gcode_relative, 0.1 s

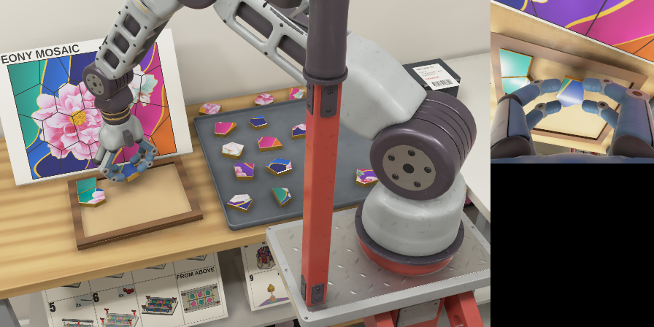R 684 436 44, 0 0 -100, 34 -94 0, 28, tips 19 -22 130, 18 22 130, -18 22 130, -18 -25 131. Base. Camera -400 414 903, 76 -17 -63, -25 -97 -4

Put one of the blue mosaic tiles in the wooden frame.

G91 G1 X1.8 Y12.6 Z-0.8 A0.0 B0.0 C0.0 S13.3
